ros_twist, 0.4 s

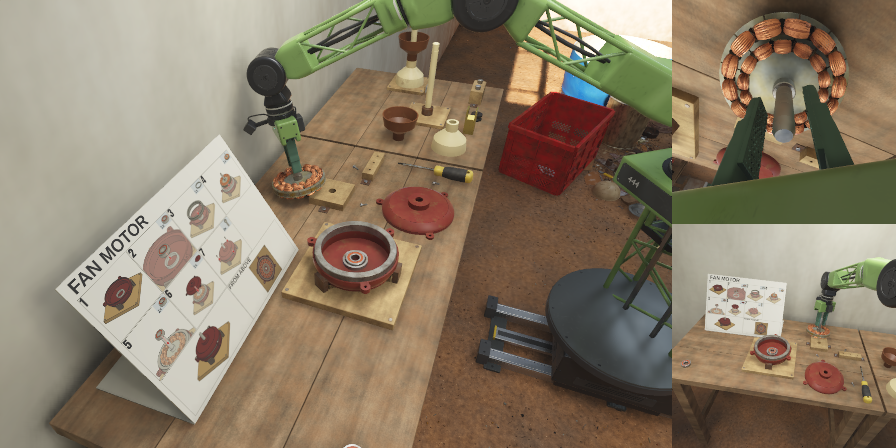R 1019 -292 66, -14 18 -97, 3 -98 -18, 36. Base. Camera 1189 687 728, -20 -73 -65, -96 27 0

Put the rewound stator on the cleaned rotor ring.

twist: {linear: {x: -0.004, y: 0.003, z: -0.024}, angular: {x: 0.00, y: 0.00, z: 0.00}}
gripper: {position: 0.036}
cmd_vel: {linear: {x: 0.000, y: 0.000}, angular: {z: 0.000}}
